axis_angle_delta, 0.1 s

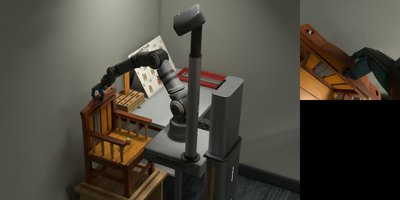R 611 -63 501, -1 0 -100, 100 0 -1, 25, tips 13 20 104, 17 57 105, 3 57 105. Base. Camera -818 1865 1782, 44 -77 -47, -87 -50 0

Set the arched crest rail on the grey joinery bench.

position: 0.1 0.1 0.2; rotation: 0.96 -0.27 0.00 0.7; gripper: 1.0; thumb: 0.2 1.9 -0.6; index: -0.1 -1.2 -0.4; middle: 0.0 -0.7 -0.3
base: 0.0 0.0 0.0
